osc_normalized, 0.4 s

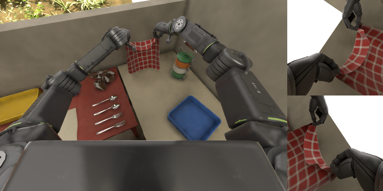R 775 -86 1101, 47 16 -87, 53 74 43, 0, tips 13 39 102, 20 46 104, 5 46 104, -8 36 47, -18 35 43. L 710 107 1102, 47 16 -86, -87 26 -43, 0, tips 15 -46 99, 20 -45 104, 4 -44 103, -9 -36 47, -18 -35 43. Base. Head 0 60. Camera 123 0 1455, 50 0 -87, 0 -100 0

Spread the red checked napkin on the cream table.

[0.000, 0.000, 0.000, 0.000, 0.000, 0.000, 1.00, 0.000, 0.000, 0.000, 0.000, 0.000, 0.000, 0.000, 0.000, 0.000, 0.000, 0.000, 0.000, 0.000, 0.000, 0.000, 0.000, 0.000, 0.000, 0.000, 0.000, 0.000, 1.00, 0.000, 0.000, 0.000, 0.000, 0.000, 0.000, 0.000, 0.000, 0.000, 0.000, 0.000, 0.000, 0.000, 0.000, 0.000, 0.000, 0.000, 0.000, 0.000, 0.000]
